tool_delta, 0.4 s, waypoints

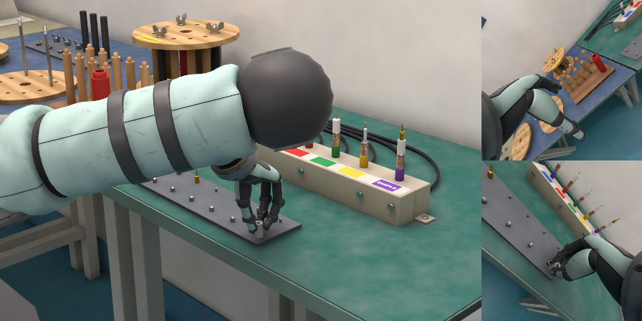R 15 513 1022, 0 100 0, 75 0 66, 7, tips 13 29 105, 20 48 105, 5 47 105. L -519 254 1427, 0 100 0, -75 0 -66, 81, tips 13 10 103, 18 -89 104, 3 -90 105. Base. Camera 544, -1 38 93, 100 2 0

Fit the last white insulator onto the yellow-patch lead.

R500500489500500500493t500507498i500499499m500498499 L500500500 B500500500
